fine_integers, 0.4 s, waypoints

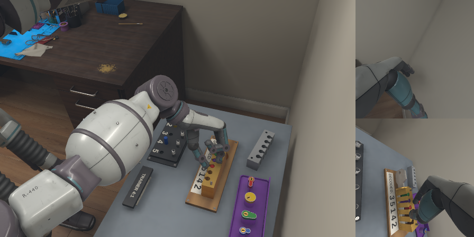R 781 -4 932, 27 -38 -88, 79 61 -2, 9, tips 21 37 153, 24 79 155, 9 54 90. L 614 532 1297, 78 -27 -57, -23 -96 14, 119, tips 21 13 152, 30 -130 154, 6 -130 154. Camera 884 -542 1642, -24 67 -71, 96 28 -6
78117,-417,93176,11796,24213,-3167,879,2104,3731,15336,2358,7851,15505,894,5449,8970,61356,53164,129653,25868,-2075,13196,11900,2139,1350,15194,2995,-12956,15361,579,-13007,15449

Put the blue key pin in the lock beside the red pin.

76985,200,94782,11795,24216,-3166,902,2148,3718,15336,2357,7845,15510,894,5441,9212,61336,53159,129705,25889,-2055,13172,11900,2135,1348,15195,2995,-12955,15362,579,-13005,15449
